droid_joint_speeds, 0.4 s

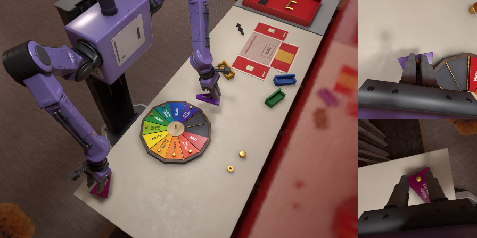R joints 161 34 -31 126 81 39 121, 324 -533 74, -2 -40 -91, -100 4 0, 38. L joints 138 2 31 109 90 38 84, 533 80 121, 45 5 -89, 9 -100 -1, 12. Torso joints 713. Base. Camera 755 -628 1029, -28 47 -84, 85 52 0

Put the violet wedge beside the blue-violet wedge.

[0.00, 0.00, 0.00, 0.00, 0.00, 0.00, 0.00, 0.60, -0.29, -0.52, 0.20, -0.58, 0.27, 0.71, 0.52, 1.00, 0.000, 0.000, 0.000, 0.000]
